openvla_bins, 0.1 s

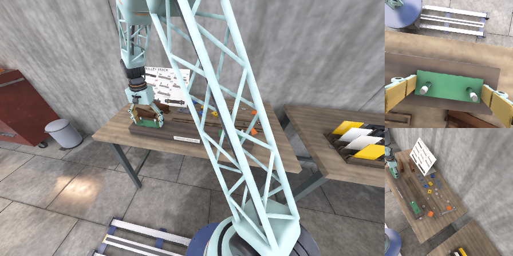R -281 -33 830, 0 75 66, -98 -13 15, 155. Base. Head -20 42. Camera 597, 0 -75 -66

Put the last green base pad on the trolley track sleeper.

128 128 128 129 128 128 242 128 128 128 128 128
